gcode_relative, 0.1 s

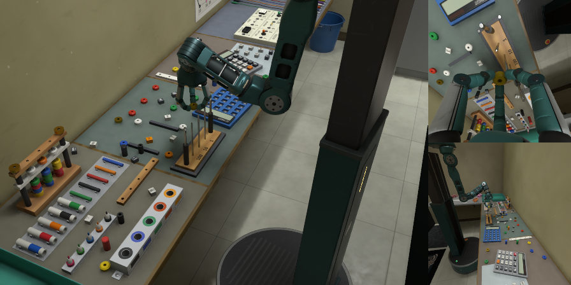R 383 35 192, 0 -4 -100, -64 77 -3, 21, tips 0 -18 152, 17 10 152, -17 10 152. Base. Camera -314 999 1008, 42 -65 -63, -84 -54 0

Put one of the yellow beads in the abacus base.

G91 G1 X-3.0 Y-12.0 Z-4.6 A0.1 B0.0 C-0.1 S6.7
